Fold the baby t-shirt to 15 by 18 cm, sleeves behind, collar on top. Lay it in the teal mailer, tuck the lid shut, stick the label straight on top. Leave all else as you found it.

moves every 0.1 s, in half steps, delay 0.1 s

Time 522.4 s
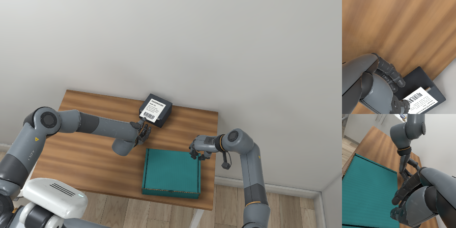C555 R548796409494600503410493543005t517536624i524558624m506558625r486558621e574747314 L493816463546501589501400500025t517474623i525433625m506432625r486432621e416731397

L509500516500500498500
L509502514e513506499
L507500514e513502497
L505498513
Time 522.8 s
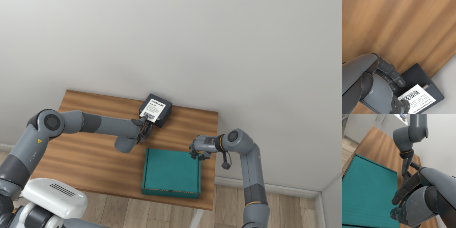C555 R548796409494600503410493543005t517536624i524558624m506558625r486558621e574747314 L495816466546500589500400500025t517474623i525433625m506432625r486432621e418732396

L506500511
L504502509
L503500507
hold
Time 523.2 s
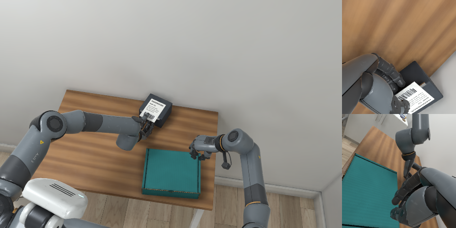C555 R548796409494600503410493543005t517536624i524558624m506558625r486558621e574747314 L496816468546500589500400500025t517474623i525433625m506432625r486432621e419733396

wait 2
Lt500496501i499506500m500505500r501506500
hold
Lt500496500i499507500m500505500r501506500
Lt500494500i499507500m500505500r501506500
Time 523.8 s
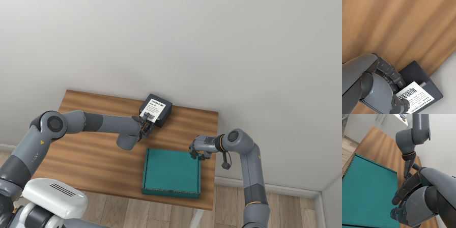C555 R548796409494600503410493543005t517536624i524558624m506558625r486558621e574747314 L496816468546500589500400500018t517471624i525438625m506436625r486437621e420733396

Lt500494500i499507500m500505500r501506500
Lt500495500i499507500m500505500r501506500
Lt500494500i499506499m500506500r501506499
Lt500494500m500506500r500505499
